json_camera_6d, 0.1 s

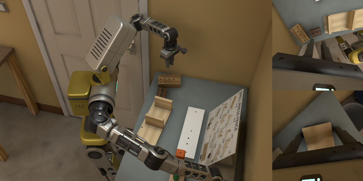R 412 550 1416, 30 81 51, -68 55 -48, 104. L 192 -150 1683, 5 69 73, -73 52 -44, 22. Base. Camera 1445, -5 -69 -73
{"right": {"position": [0.412, 0.550, 1.416], "rotation": [0.668, 0.205, -0.715, -0.681, 0.555, -0.477], "gripper": 0.104}, "left": {"position": [0.192, -0.150, 1.683], "rotation": [0.683, 0.505, -0.527, -0.729, 0.523, -0.442], "gripper": 0.022}, "base": [0.000, 0.000, 0.000]}

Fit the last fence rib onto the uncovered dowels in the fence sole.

{"right": {"position": [0.412, 0.551, 1.416], "rotation": [0.668, 0.204, -0.716, -0.681, 0.555, -0.477], "gripper": 0.104}, "left": {"position": [0.192, -0.150, 1.683], "rotation": [0.683, 0.505, -0.527, -0.729, 0.523, -0.442], "gripper": 0.022}, "base": [0.000, 0.000, 0.000]}
